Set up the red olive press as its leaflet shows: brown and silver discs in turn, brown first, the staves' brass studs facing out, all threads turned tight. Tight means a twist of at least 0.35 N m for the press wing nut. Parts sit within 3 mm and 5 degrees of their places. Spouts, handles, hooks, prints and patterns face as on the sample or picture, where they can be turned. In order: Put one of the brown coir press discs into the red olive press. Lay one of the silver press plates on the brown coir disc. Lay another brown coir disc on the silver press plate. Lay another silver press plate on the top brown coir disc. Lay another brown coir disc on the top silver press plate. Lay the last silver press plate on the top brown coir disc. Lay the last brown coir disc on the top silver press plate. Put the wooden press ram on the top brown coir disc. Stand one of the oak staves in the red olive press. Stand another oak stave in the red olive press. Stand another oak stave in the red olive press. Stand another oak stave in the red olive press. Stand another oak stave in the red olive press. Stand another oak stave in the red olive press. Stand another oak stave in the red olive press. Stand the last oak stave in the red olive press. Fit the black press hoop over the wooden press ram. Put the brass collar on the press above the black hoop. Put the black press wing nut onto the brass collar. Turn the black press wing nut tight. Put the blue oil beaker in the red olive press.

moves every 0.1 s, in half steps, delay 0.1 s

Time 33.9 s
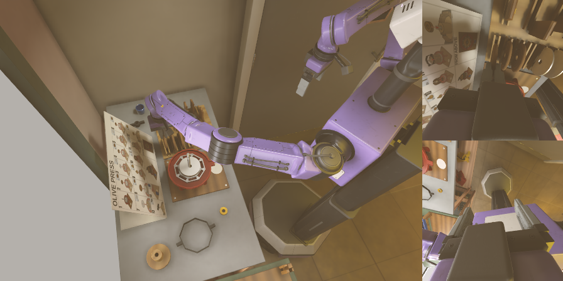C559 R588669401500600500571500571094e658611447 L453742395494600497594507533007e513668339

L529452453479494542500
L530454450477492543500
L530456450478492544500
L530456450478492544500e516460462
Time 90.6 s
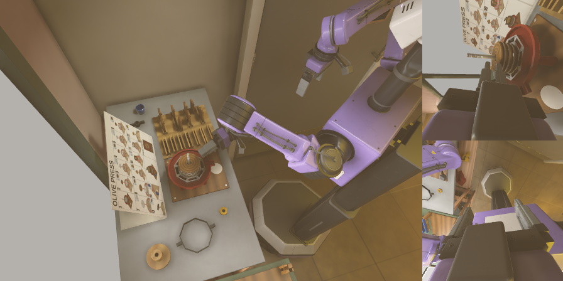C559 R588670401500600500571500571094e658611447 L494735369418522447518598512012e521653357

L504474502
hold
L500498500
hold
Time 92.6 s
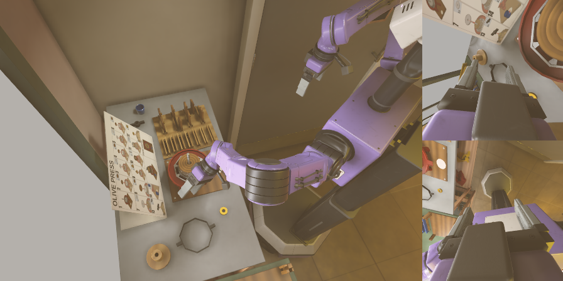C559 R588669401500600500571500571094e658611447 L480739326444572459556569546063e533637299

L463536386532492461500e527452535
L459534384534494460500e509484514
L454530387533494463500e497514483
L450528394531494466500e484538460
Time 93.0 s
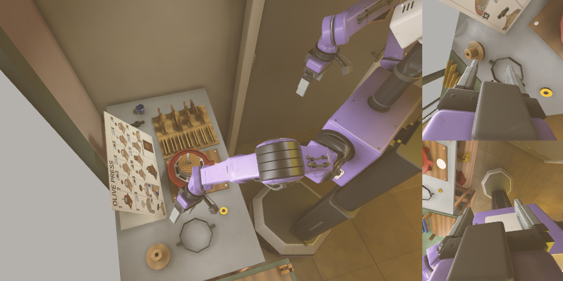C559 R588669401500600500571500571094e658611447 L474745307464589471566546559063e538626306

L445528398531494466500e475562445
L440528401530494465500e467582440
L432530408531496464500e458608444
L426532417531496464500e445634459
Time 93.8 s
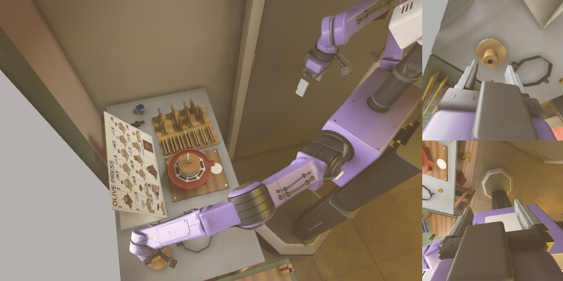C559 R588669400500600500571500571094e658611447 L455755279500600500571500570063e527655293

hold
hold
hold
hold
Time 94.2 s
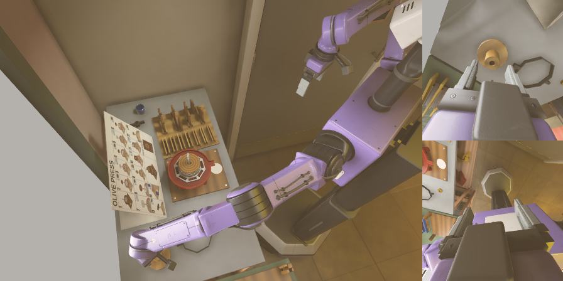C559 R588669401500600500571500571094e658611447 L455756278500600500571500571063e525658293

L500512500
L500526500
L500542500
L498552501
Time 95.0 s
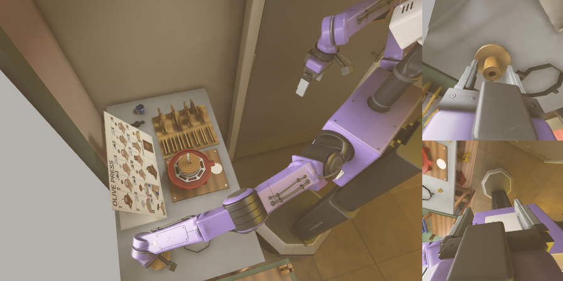C559 R588669401500600500571500571094e658611447 L454767278500600500571500571063e524666292

L500502500
L500500500500500500460
L500500500500500500460
L500500500500500500460
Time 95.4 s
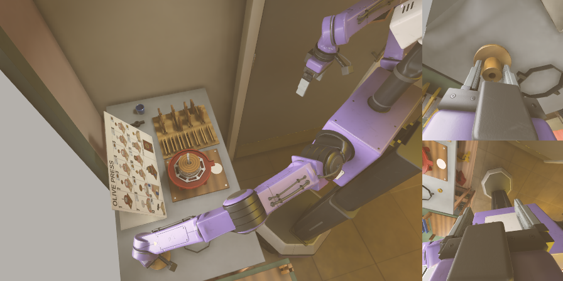C559 R588669401500600500571500571094e658611447 L455768278500600500571500571038e524668292

L500500500500500500490
L500500500500500500490
L500500500500500500490
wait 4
L501480502
L502458506
L504422528
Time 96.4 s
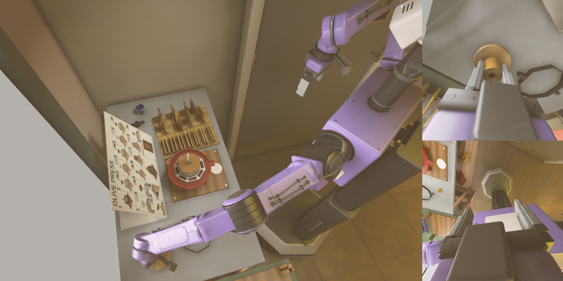C559 R588670401500600500571500571094e658611447 L455768278500600500571500571038e524667292

L510398550
L515386576e512382552
L520388591e513382570
L522400607e516392578
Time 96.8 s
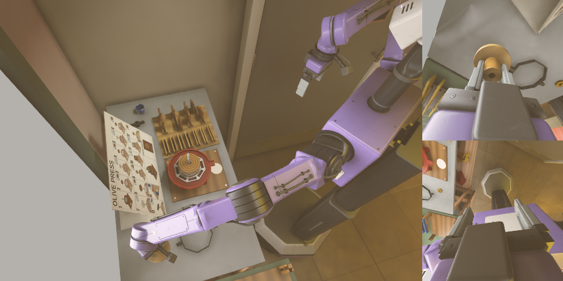C559 R588669400500600500571500571094e658611447 L455753285499600500571500571038e525652296

L523408615
L522416621
L524420624
L525422626
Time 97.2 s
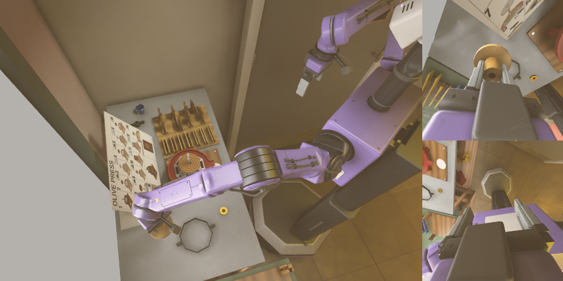C559 R588670401500600500571500571094e658611447 L459737303500600500571500571038e529635308

L526424628
L527426629
L530428630
L534428628
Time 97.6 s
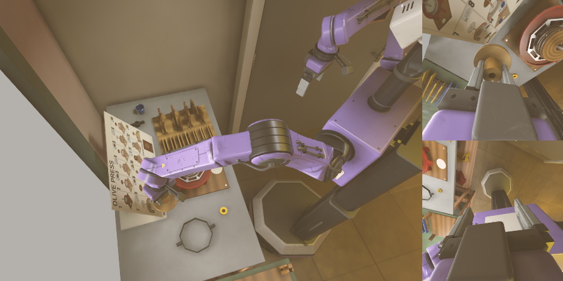C559 R588669401500600500571500571094e658611447 L463724324500600500571500571038e534625319

L540428626
L550432624
L562440620
L571462609
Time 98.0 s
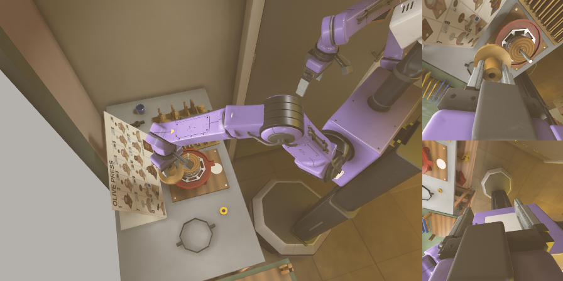C559 R588670401500600500571500571094e658611447 L469713344500600500571500571038e542618329

L573486593
L557518563
L532536536
L513534513
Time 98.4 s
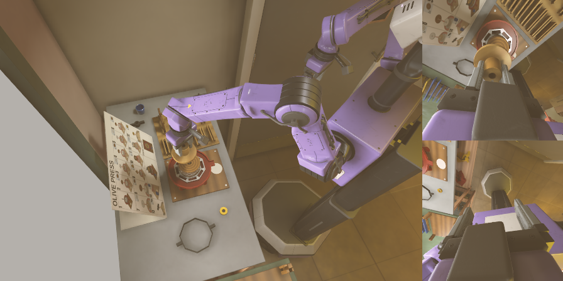C559 R588669401500600500571500571094e658611447 L481709360500600500571500571038e550613336

hold
hold
hold
hold
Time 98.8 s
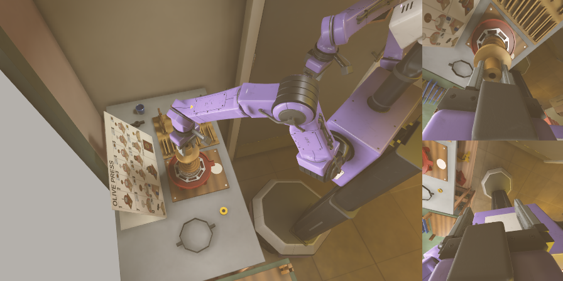C559 R588670401500600500571500571094e658611447 L482713362500600500571500571038e549613337

hold
L500510500
L500526500
L501548502
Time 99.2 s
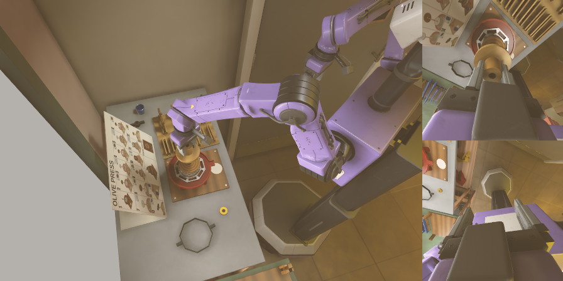C559 R588669401500600500571500571094e658611447 L482713362500600500571500571038e549613337

L501564502
L501582502
L500590500
L500578500
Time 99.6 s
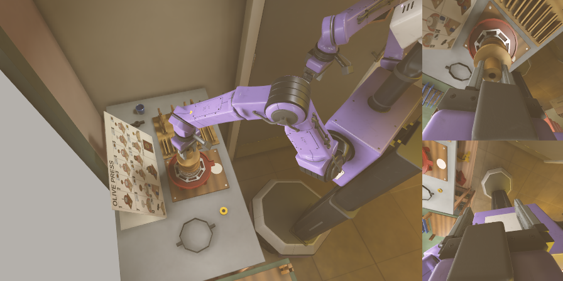C559 R588669401500600500571500571094e658611447 L482723362500600500571500571038e544616339

L500556500
L500528500
L503510501
hold
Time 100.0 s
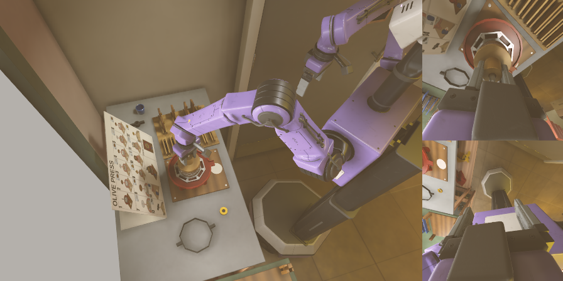C559 R588670401500600500571500571094e658611447 L482734362500600500571500571038e539621341

hold
L500500500
hold
L500500500500500500515
hold
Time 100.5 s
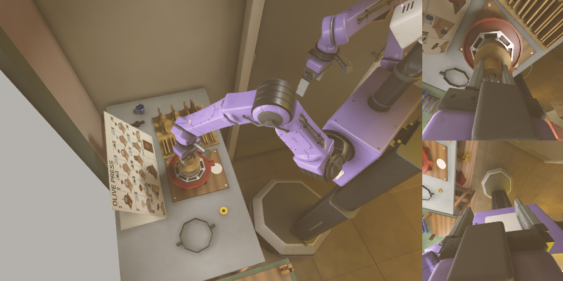C559 R588669401500600500571500571094e658611447 L482735362500600500571500571038e539621341

hold
hold
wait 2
L500486500
L500470500
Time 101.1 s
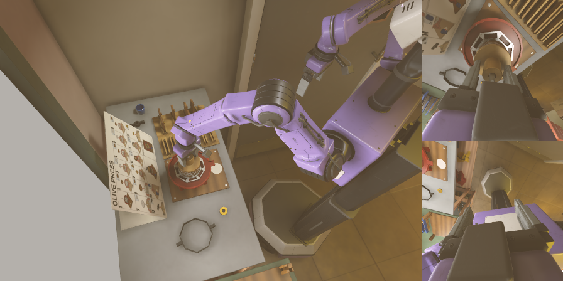C559 R588669401500600500571500571094e658611447 L482735362500600500571500571053e539621341

L497450502
L494436509
L478430528
L459430547
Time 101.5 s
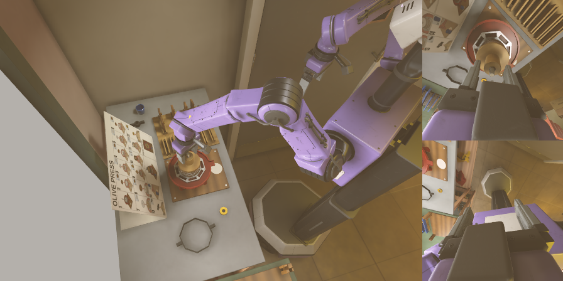C559 R588669401500600500571500571094e658611447 L482726363500600500571500571053e542618340

L445436566
L439442572
L449454561
L462468545
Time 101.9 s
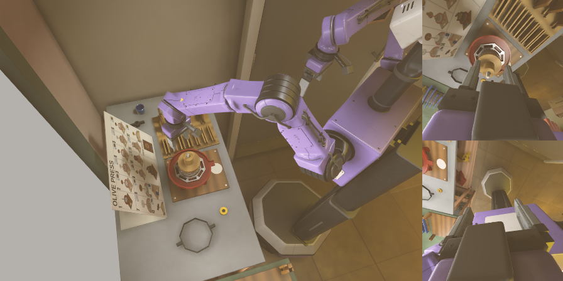C559 R588670401500600500571500571094e658611447 L473716373500600500571500571053e541619344

L481482522
L492492510
hold
hold
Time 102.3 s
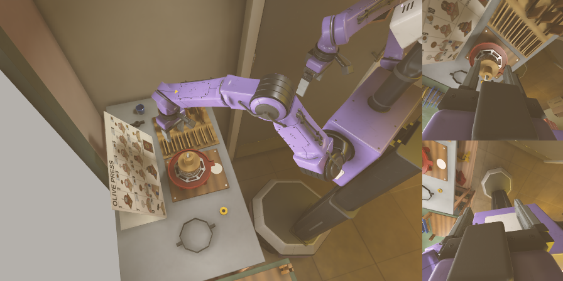C559 R588669401500600500571500571094e658611447 L469712377500600500571500571053e539622346

hold
B504500500
B517500500
B533500500
B547500501
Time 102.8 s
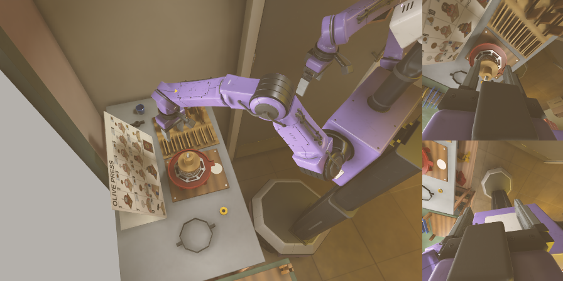C559 R587669401500600500571500570094e657611448 L468712379500600501571500570053e537622348

B552500501
B549500501
B537500501
B519500501
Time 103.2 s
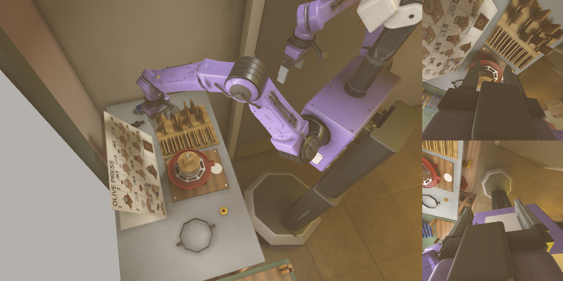C559 R572670417500600500571500570094e643611462 L453713394501600500571500570053e523622362

hold
hold
hold
hold
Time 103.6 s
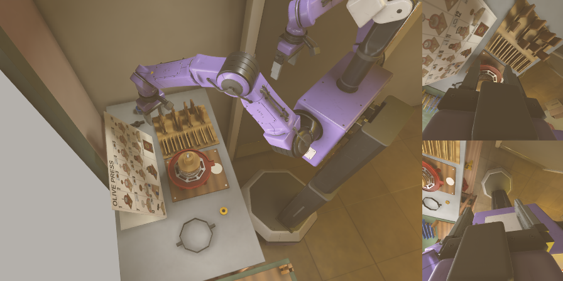C559 R570669418500600500571500571094e639611465 L451712395500600500571500571053e520622365

hold
hold
hold
hold
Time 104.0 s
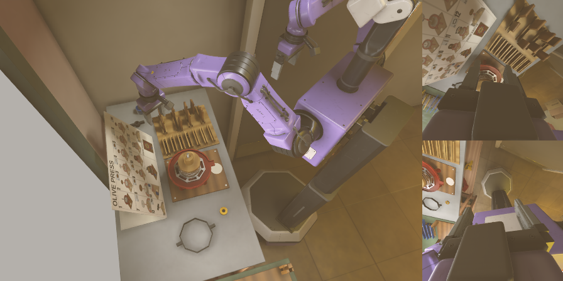C559 R569670420500600500571500571094e640611465 L450713397500600500571500571053e520622365

hold
hold
hold
hold
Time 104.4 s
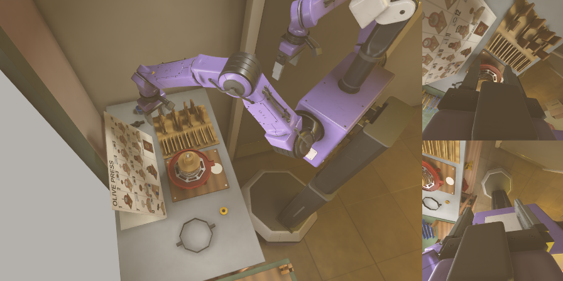C559 R570669419500600500571500571094e640611465 L451712396500600500571500571053e520622365

L499512513500506500500
L498526527500514500476
L495554553500528500500
L490576575500538500500
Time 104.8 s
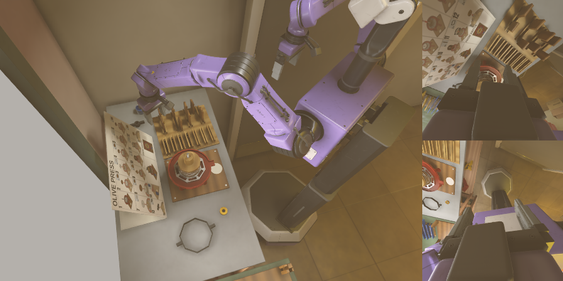C559 R570669419500600500571500571094e640611465 L450714398500600500573500568044e519623366

L488596590500544500500
L489604595500546500500
L490608589501544502500
L494608580501540502500
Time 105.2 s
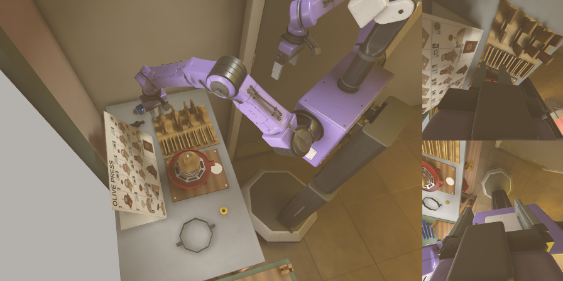C559 R569670420500600500571500570094e640611465 L449728411501600500587500550029e512634374

L496594557501528502500
L498574534501518502500
L498544515
hold
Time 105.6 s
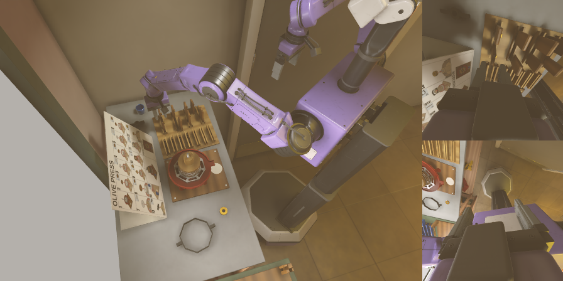C559 R569669420500600500571500571094e640611465 L448745422500600499595500533029e508647382

hold
hold
hold
hold
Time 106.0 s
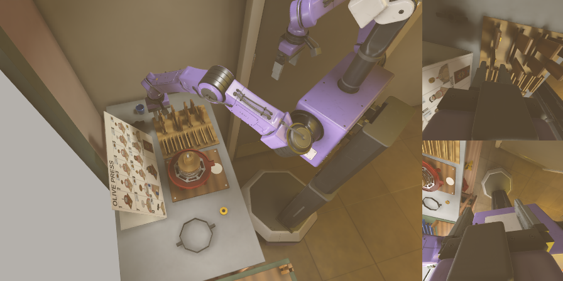C559 R570669419500600500571500571094e640611465 L448747423500600500595500531029e507649382

L501512497500506500500
L502526496500510500500
L503536498500510500500
L502538499
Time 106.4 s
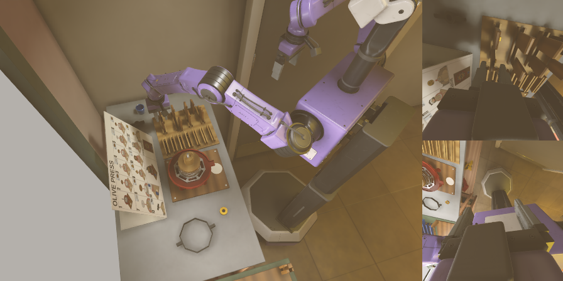C559 R569669419500600500571500571094e640611465 L448750423500600500596500528029e507650382

L500528500
L500514500
hold
L502500499500502500471
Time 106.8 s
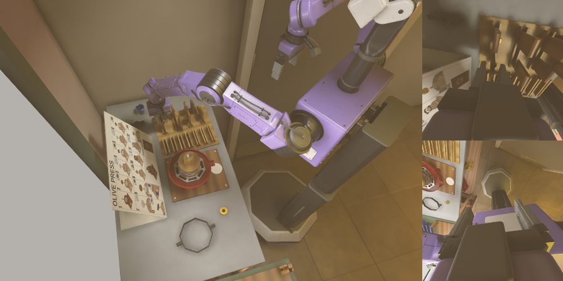C559 R569670419500600500571500571094e640611465 L448754423500600500596500527029e506653383

hold
hold
hold
L500500500
